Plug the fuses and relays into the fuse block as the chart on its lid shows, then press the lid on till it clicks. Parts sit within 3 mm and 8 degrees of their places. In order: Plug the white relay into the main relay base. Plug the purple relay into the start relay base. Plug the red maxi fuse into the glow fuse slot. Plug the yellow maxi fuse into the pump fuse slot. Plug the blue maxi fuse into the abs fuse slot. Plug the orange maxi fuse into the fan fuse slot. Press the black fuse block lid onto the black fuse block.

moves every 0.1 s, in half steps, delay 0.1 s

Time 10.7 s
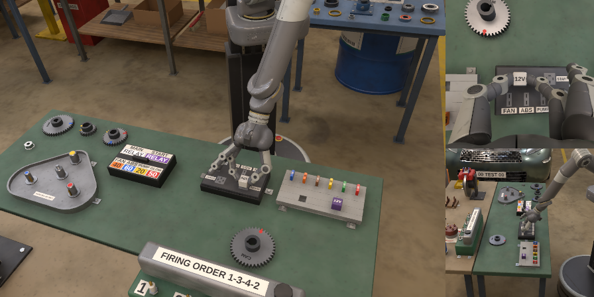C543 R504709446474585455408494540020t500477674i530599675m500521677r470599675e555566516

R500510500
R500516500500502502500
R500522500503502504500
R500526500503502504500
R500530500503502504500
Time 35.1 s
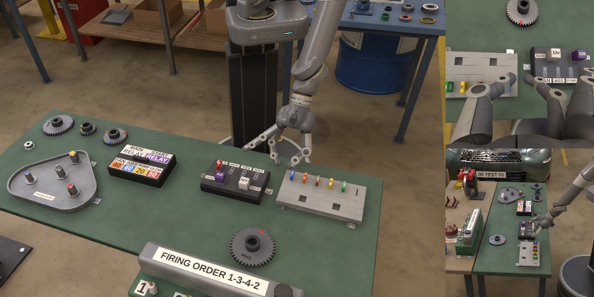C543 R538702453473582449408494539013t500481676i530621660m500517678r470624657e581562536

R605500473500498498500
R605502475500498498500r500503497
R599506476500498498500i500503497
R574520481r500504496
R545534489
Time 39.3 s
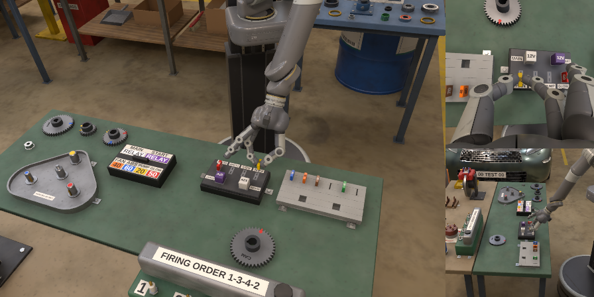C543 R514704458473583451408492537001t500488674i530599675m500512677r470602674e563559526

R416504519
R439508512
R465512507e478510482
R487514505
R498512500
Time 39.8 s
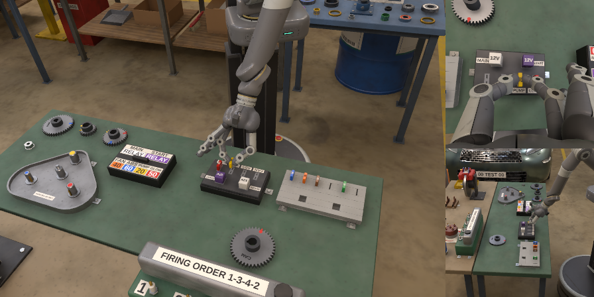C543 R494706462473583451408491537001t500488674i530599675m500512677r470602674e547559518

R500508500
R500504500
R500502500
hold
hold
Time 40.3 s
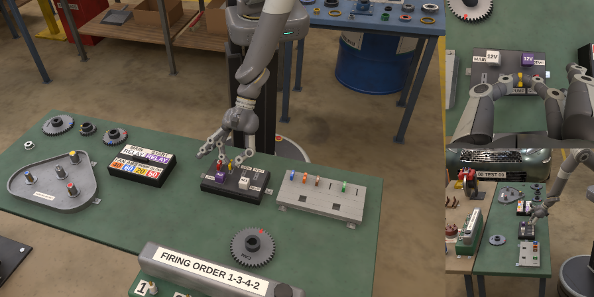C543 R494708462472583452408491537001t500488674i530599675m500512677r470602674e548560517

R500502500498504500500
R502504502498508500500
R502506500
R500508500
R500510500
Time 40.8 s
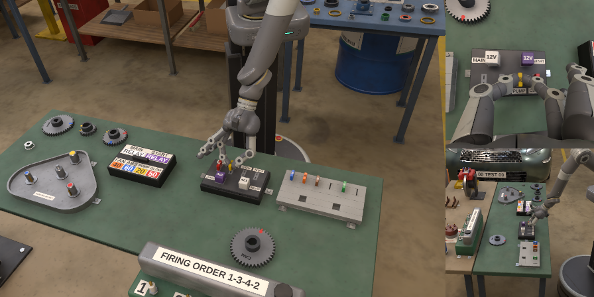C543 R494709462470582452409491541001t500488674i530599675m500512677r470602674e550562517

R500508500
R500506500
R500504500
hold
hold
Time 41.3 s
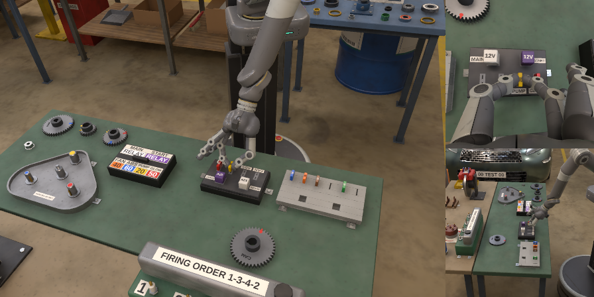C543 R494710462470582452409491541001t500488674i530599675m500512677r470602674e550563516

R500508500
R500514500
R500518500
R500522500
R500526500500500502500
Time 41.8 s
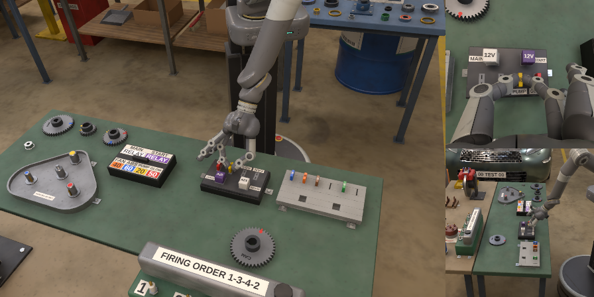C543 R494712462470582451409491541001t500488674i530599675m500512677r470602674e550564515

R500524500
R500516500
R500506500
R500500500
R500496500
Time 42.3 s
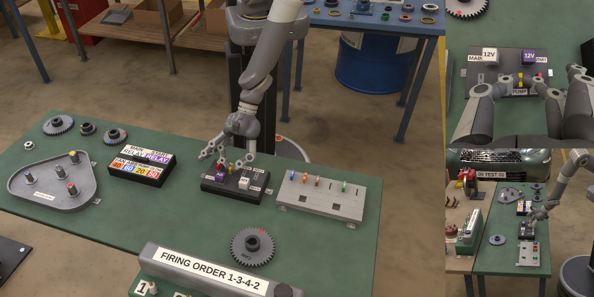C543 R494712462469582451409490541001t500488674i530599675m500512677r470602674e552566515

R500496500
R500496500
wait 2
Rt500519491m500470485r500503498
Rt500500499m500499500r500501500
Rt500499500m500501500
Rt500498500m500502500r500501499
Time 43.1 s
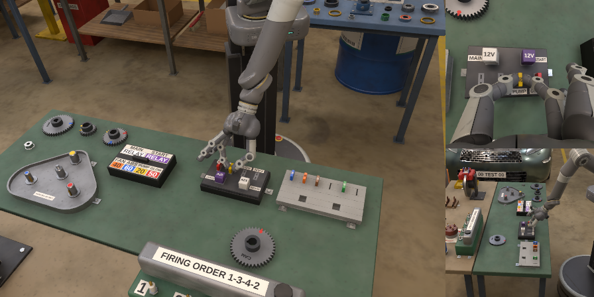C543 R494712462470582452409490541003t500486675i530599675m500513677r470601675e551565515

Rm500500499
Ri500502499m500500499
R500486502t500497500i500505497m500501500r500505497
R502464502m500502500
R524454497500500498500t500498500i500504498r500505497
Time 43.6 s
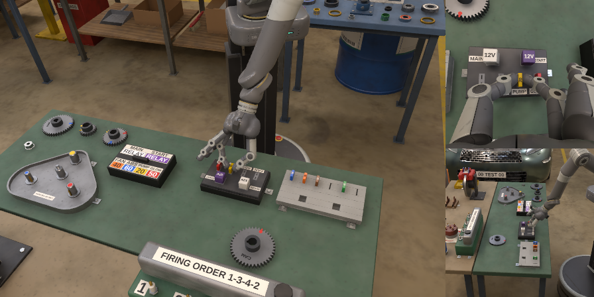C543 R494710462470582452409490541008t500484675i530601674m500516677r470603673e551564516

R560458492500498498500t500498500i500512492m500502500r500511493e540468545
R589472488500498498500t500499501i500514491m500500501r500513491e566482546
R602488488500498498500t500499501i500515489r500511491e571498541
R601500486500496498500t500499501i500511491r500508493e570508535
R601502486499496496500r500505496e568512535
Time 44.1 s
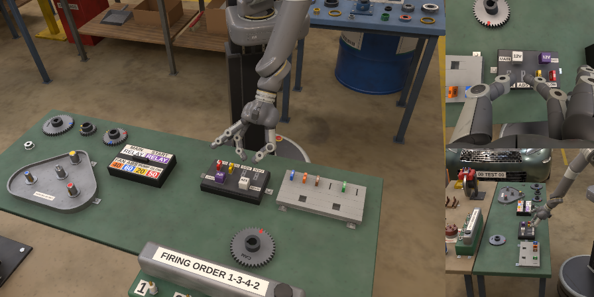C543 R512701460472582451408493540013t500481675i530617663m500517678r470617664e562556527

R603502485497498496500i500504497r500508493e565512538
R602504488498498498500i500505496r500508493e563518538
R586514489500496498500i500503497r500505496e556524527
R558528493i500501499e542532508
R527532495i500502498
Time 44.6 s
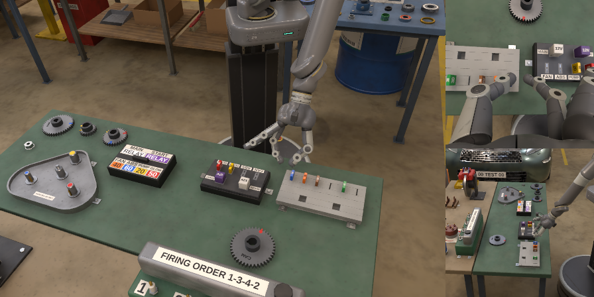C543 R539703457475583449407495537013t500481676i530624658m500517678r470624658e580561536

R510526498
R500516500i500503497
hold
hold
hold
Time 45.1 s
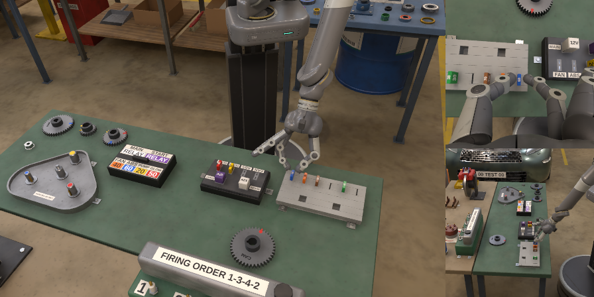C543 R543709456476583449407495537013t500481676i530622659m500517678r470625657e583566535

R500512502500502498500
R500526502
R500528500500502500500
R500520498
R500514500
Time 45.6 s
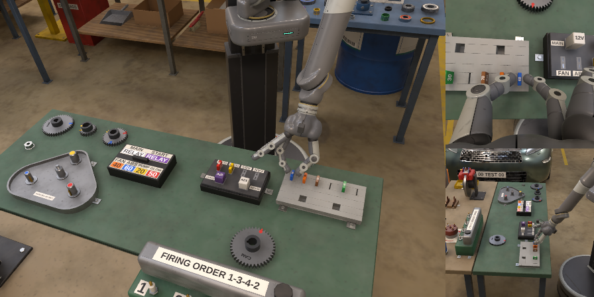C543 R543713456476583449408496538013t500481676i530622659m500517678r470625657e584570533

R498508500t500504500i500503497m500495500
R498506500t500505500m500494500
Rt500505500m500494500
Rt500502500i500503497m500499499
Rt500502499i500502498m500495498r500499501
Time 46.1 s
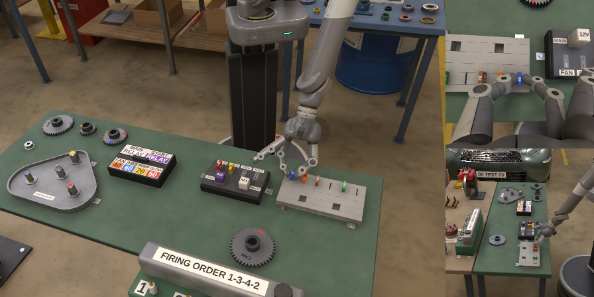C543 R543715456476583449408496538006t500484676i530621660m500513679r470625657e584572532

R500502500t500505498i500499500m500490496r500495504
Rt500507497i500495504m500487495r500493506
R500496500t500510495i500495504m500482492r500492506
R500476500t500522489m500466481r500492506
R494454501t500533480i500499500m500451464r500492506
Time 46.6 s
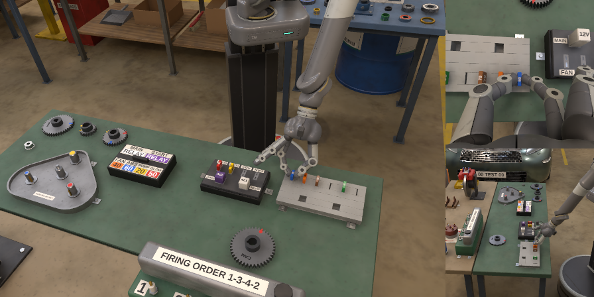C543 R543715456476583449408496538003t500485676i530614666m500512678r470618663e584572532

R466446505t500536478i500498501m500448459r500492505
R434450505500500502500t500536478i500498501m500447459r500492505
R407472504503500504500r500492505
R395492507503500504500i500502498r500492505e435482462
R393500507501502504500r500492504e435492460
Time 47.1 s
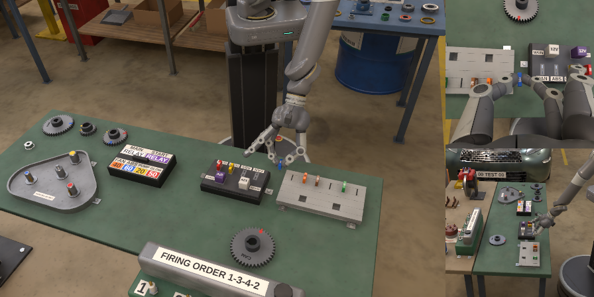C543 R530704457474583450408494538001t500487674i530605672m500511678r470606671e573560532

R398502508501502504500e433494462
R418506506r500496502e444500466
R442512506500500502500r500496502e462506473
R470514504
R492512502
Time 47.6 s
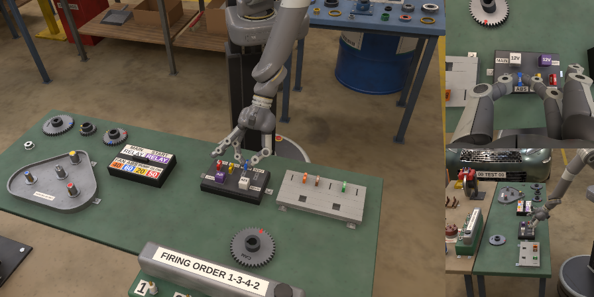C543 R505705459472582451408492538001t500487674i530602674m500511678r470597676e557560522

R500510500500502500500
R502508500
hold
R500500500
hold
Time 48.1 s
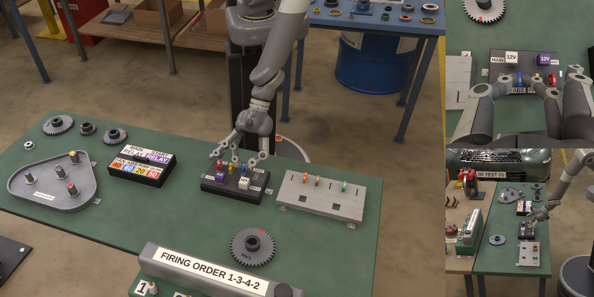C543 R504708459471582451408491539001t500487674i530602674m500511678r470595676e557562520

hold
R498502500500502500500
R498506498500504500500
R498508498
R500508500
R500508500
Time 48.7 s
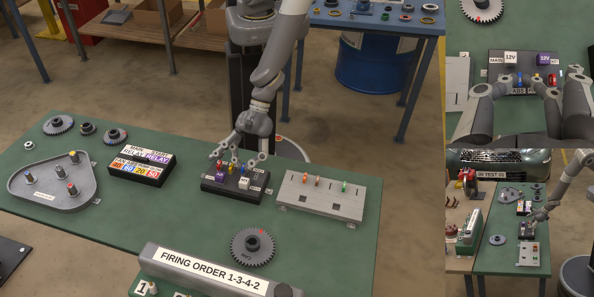C543 R504709459470582451409491540001t500487674i530602674m500511678r470595676e558563519

R500508500
R500508500
hold
hold
hold
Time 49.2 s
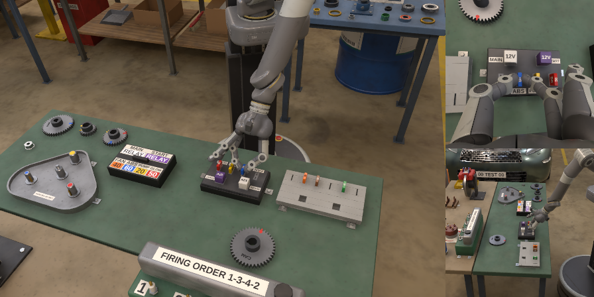C543 R504710459470582451409491541001t500487674i530602674m500511677r470595676e558564518

R500508500502502502500
R500514500503504504500
R500520500503504505500
R500524500504504507500
R500528500503504505500
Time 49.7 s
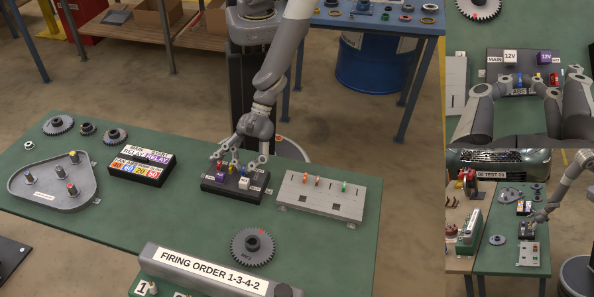C543 R504712459467582453410488543001t500487674i530602674m500511677r470595676e564568519

R500524502503504504500
R498518502
R498508502
R498502502
R498498502
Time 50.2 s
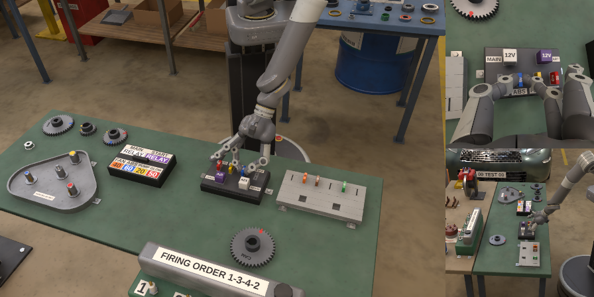C543 R504712458464582455412486544001t500488674i530602674m500512678r470595676e566569519

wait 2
Rt500519491i500503498m500469483
Rt500501500i500501500m500499500
Rt500499500m500501500
Rt500498500m500502500
R498500500t500498499m500502499
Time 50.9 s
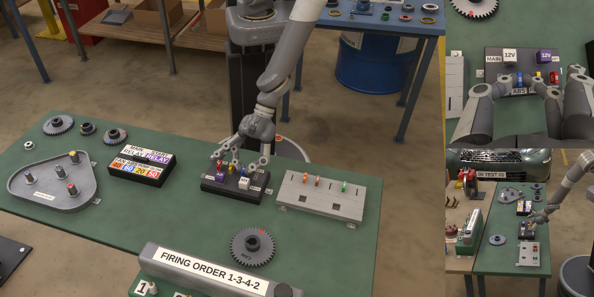C543 R504712459464582455412486544006t500485675i530602674m500514679r470595676e566569520

Rt500498499r500502499
Rt500498500i500504498m500503500r500505497
hold
R502486500t500498500m500503500
R504464499
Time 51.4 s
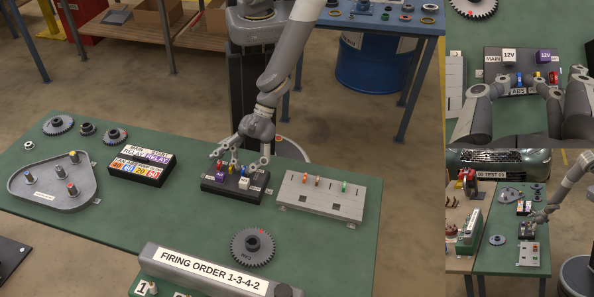C543 R504712459464582455412485544011t500482674i530605672m500517678r470598674e566568520

R524452497t500499500i500507495r500508496
R560458492498496498500t500499501i500512492r500513493
R587472487497494496500t500499501i500519485m500497499r500523484
R599488486499494494500t500505498i500514489m500487495r500513491
R601498486499494494500t500501500i500511490m500495499r500511492
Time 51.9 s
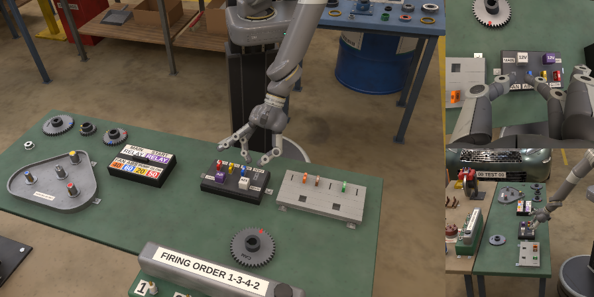C543 R516702457467582453410487542014t500480675i530613667m500518678r470613666e571561529

R601500486496494493500t500508497i500505496m500488495r500499501
R602502488496492493500t500498502i500507494m500507503r500504497
R600504488499492494500t500497502i500505496
R582514490499494496500i500504496
R558528493
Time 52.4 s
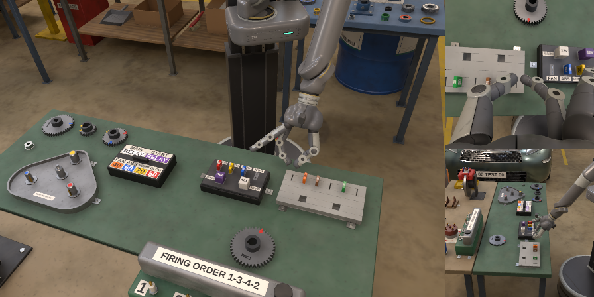C543 R544702454475583450407494537008t500483675i530623659m500514677r470624658e583563539

R530534496500498498500
R510526498
R500514500500500498500
R498506500
hold
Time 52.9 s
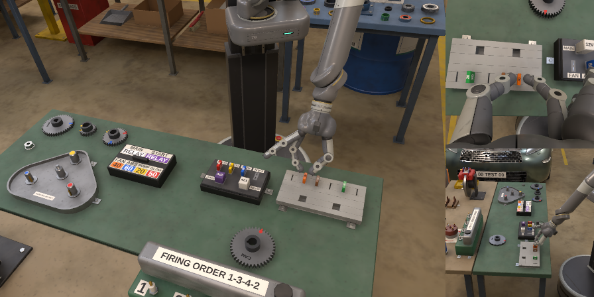C543 R552709452476583449407495536013t500481676i530624657m500517678r470625657e588569538

hold
hold
R500512500500502500500
R500524500498506500500
R500526500
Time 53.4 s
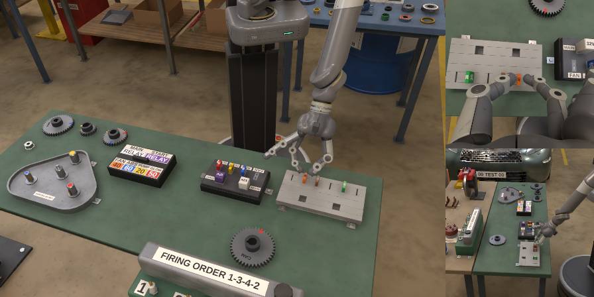C543 R552711452476583450407495537013t500481676i530625657m500517678r470625657e589572537

R500520500
R498514500
R500510498t500504500m500496500
R502506500t500505500m500495500
Rt500505500m500495500
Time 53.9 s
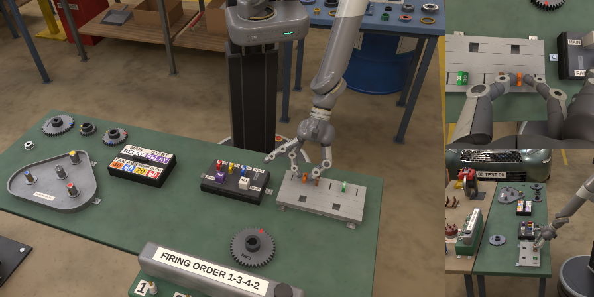C543 R552715452475582449408495538010t500482676i530625657m500516678r470625657e590575536

Rt500505500m500495500
Rt500502499i500499501m500496498
R500502500t500504498i500495504m500492496r500497502
Rt500507496i500493506m500488494r500493506
Ri500492506r500493506
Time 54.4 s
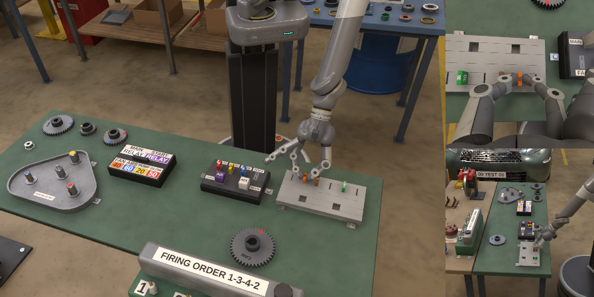C543 R552715452475582449408495538005t500485676i530623658m500513678r470624658e590575536

Rt500507497i500492506r500492506
R498486500t500516493i500492506m500475488r500492506
R498464500t500528485i500492505m500458474r500492505
R482448502t500536477i500492505m500448460r500492505
R451446502t500536477i500492505m500448460r500492505
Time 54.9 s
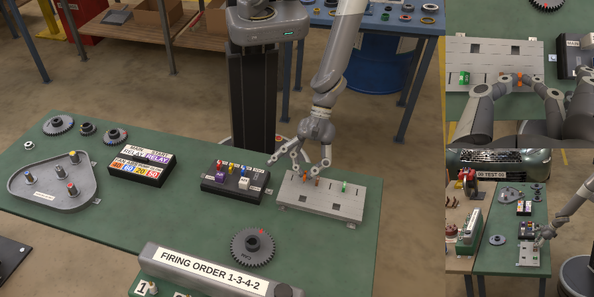C543 R552712452475583449408495538002t500486675i530611667m500512677r470612667e590572537

R419462504502500502500i500492504r500492505e450456484
R401482506503500504500t500535478i500492504r500492505e445474468
R395496507501500506500i500492504r500494503e438482457
R393502507e436488456
R405504507501502504500e443494460
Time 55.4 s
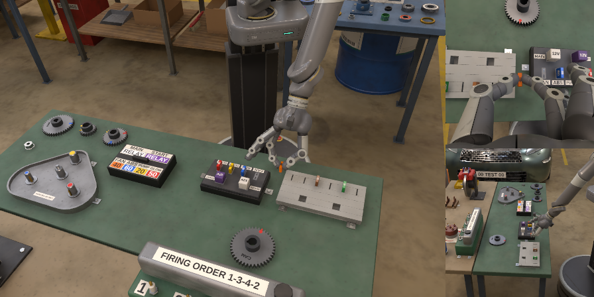C543 R530704454473582450408493538001t500487674i530598674m500512677r470600674e576562532

R430508506i500498501r500497501e455500468
R460512504500500502500
R484514501
R496512501
R500508500
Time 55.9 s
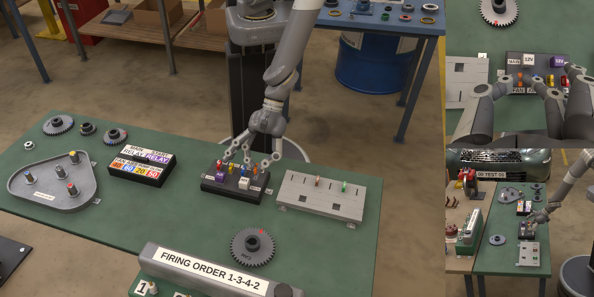C543 R514706455471582451408491538001t500487674i530595676m500512677r470596676e565562524

R500506500
hold
hold
hold
R502502500500504498500
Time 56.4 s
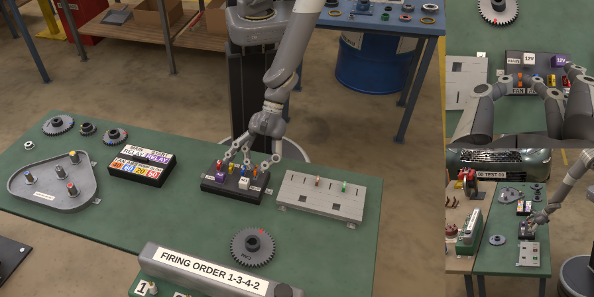C543 R514708455471582451408491538001t500487674i530595676m500512677r470596676e566564523

R502504500500506498500
R500506500
R498508500500502500500
R498510500
R500510498
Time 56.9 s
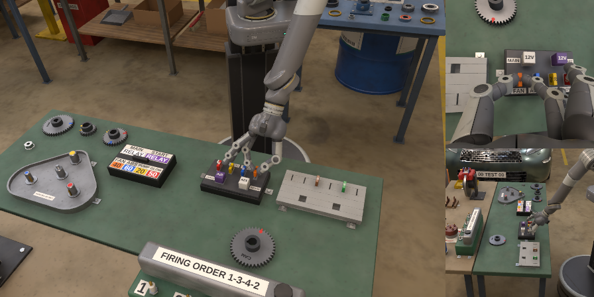C543 R514709455470582451409492541001t500487674i530595676m500512677r470596676e566565522

hold
hold
R500504500
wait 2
R500510500502502502500
R502516500503504505500
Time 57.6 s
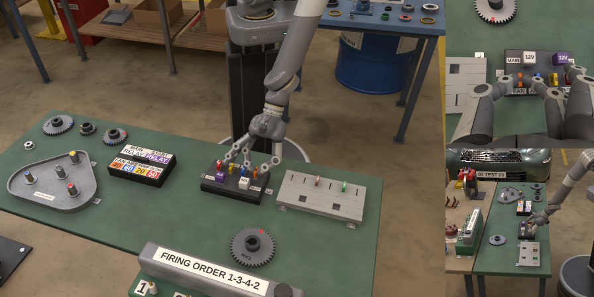C543 R514710455470582451409492541001t500487674i530595676m500512677r470596676e566566522

R502520500504504507500
R502524500503504505500
R500528500503504505500
R500526500
R500516500502502502500
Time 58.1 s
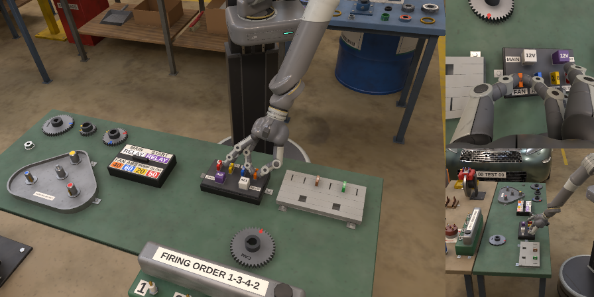C543 R514712455464581454412486544001t500489673i530595676m500513677r470596676e575572523

R500508500
R498502500
R500496500
hold
hold
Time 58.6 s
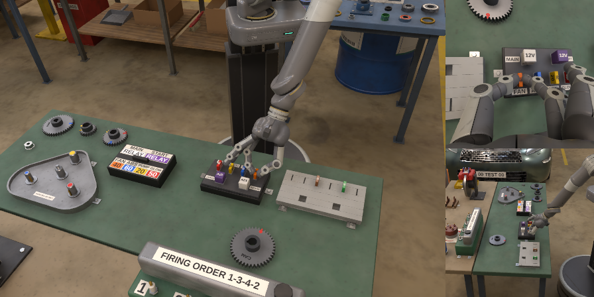C543 R514712455463582455412485545001t500488674i530595676m500512677r470596676e575571524

Rt500518491m500469484
Rt500501500m500499500
R500498500t500499500m500501500
Rt500498500m500502500
Rm500500499
Rt500499499
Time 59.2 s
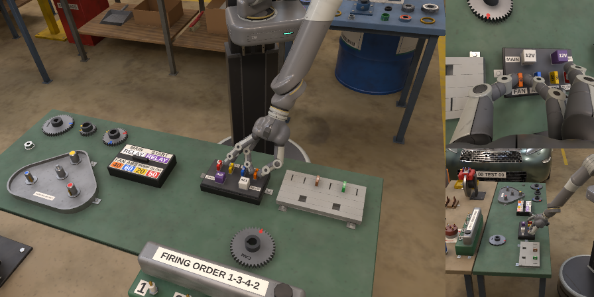C543 R514712455463581455412485545007t500485674i530595676m500516678r470596676e575571524

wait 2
R498486500t500498500m500501500
R498460500m500501499
R479446506500506500500t500499500m500501500
R444450513502518498500t500498501i500514493m500502500r500514492
R414466517503530495500t500489502i500520489m500510501r500517491
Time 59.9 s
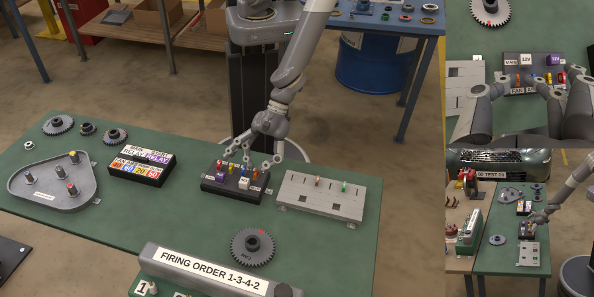C543 R512704455463581455413485546010t500483674i530595676m500516677r470596676e573565527

R398484518503538493500t500480502i500520488m500518501r500516490
R396496519503544493500t500474501i500515489m500524500r500514490
R396500521502548491500t500472500i500510492m500527500r500512490
R396500521502550491500t500471500i500507494m500528500r500509493
R394500521500552492500t500471500m500528500r500505496e448516464
